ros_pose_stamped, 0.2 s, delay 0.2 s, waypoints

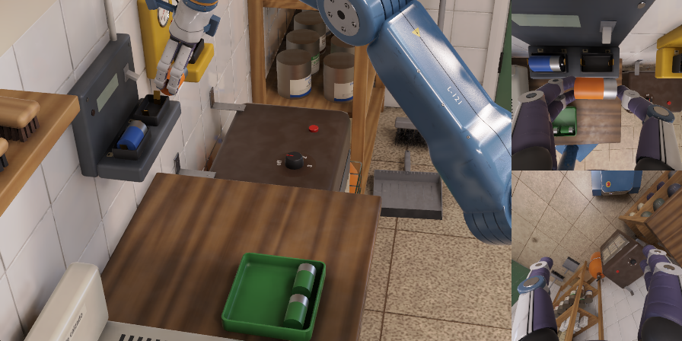R 548 -225 402, 0 0 -100, 0 100 0, 126, tips 0 -75 146, 12 74 147, -12 74 147. L 684 404 333, 29 23 -93, 67 -74 3, 55, tips 0 36 145, 12 -36 147, -12 -36 147. Camera -434 913 1009, 70 -41 -59, -53 -85 -4
right_pose: {position: {x: 0.5479, y: -0.2248, z: 0.4023}, orientation: {x: 0.000, y: -1.000, z: 0.000, w: 0.001}}
right_gripper: {position: 0.1261}
right_thumb: {thumb_x: 0.0000, thumb_y: -0.0749, thumb_z: 0.1456}
right_index: {index_x: 0.0115, index_y: 0.0736, index_z: 0.1467}
right_middle: {middle_x: -0.0115, middle_y: 0.0736, middle_z: 0.1467}
left_pose: {position: {x: 0.6844, y: 0.4043, z: 0.3331}, orientation: {x: -0.916, y: -0.354, z: -0.179, w: 0.054}}
left_gripper: {position: 0.0550}
left_thumb: {thumb_x: 0.0000, thumb_y: 0.0361, thumb_z: 0.1451}
left_index: {index_x: 0.0115, index_y: -0.0361, index_z: 0.1465}
left_middle: {middle_x: -0.0115, middle_y: -0.0359, middle_z: 0.1465}

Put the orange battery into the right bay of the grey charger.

right_pose: {position: {x: 0.5474, y: -0.2258, z: 0.4029}, orientation: {x: 0.000, y: -1.000, z: 0.000, w: 0.001}}
left_pose: {position: {x: 0.7095, y: 0.4288, z: 0.3331}, orientation: {x: -0.908, y: -0.373, z: -0.182, w: 0.053}}
left_gripper: {position: 0.0400}
left_thumb: {thumb_x: 0.0000, thumb_y: 0.0104, thumb_z: 0.1382}
left_index: {index_x: 0.0115, index_y: -0.0152, index_z: 0.1425}
left_middle: {middle_x: -0.0115, middle_y: -0.0150, middle_z: 0.1424}
